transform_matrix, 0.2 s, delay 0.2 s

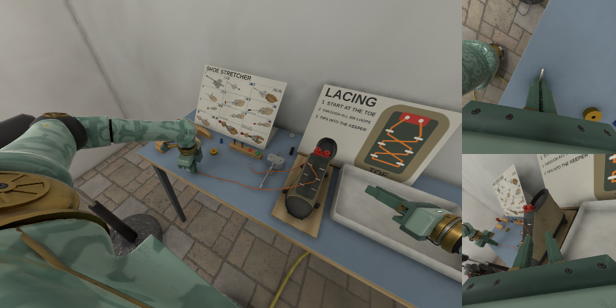R 531 -141 192, 57 73 -38, 63 -69 -37, 24. L 427 415 13, 1 2 -100, 95 33 2, 3. Base. Camera 135 43 572, 58 37 -72, 54 -84 0
right matrix: 0.529 0.625 0.574 0.531 0.021 -0.686 0.728 -0.141 0.849 -0.373 -0.375 0.192; gripper: 0.024
left matrix: -0.327 0.945 0.010 0.427 0.945 0.327 0.017 0.415 0.013 0.015 -1.000 0.013; gripper: 0.003
base: 0.000 0.000 0.000

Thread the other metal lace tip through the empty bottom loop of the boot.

right matrix: 0.529 0.625 0.574 0.531 0.021 -0.685 0.728 -0.141 0.849 -0.373 -0.375 0.192
left matrix: -0.124 0.990 0.070 0.427 0.992 0.122 0.032 0.391 0.023 0.074 -0.997 0.069; gripper: 0.000
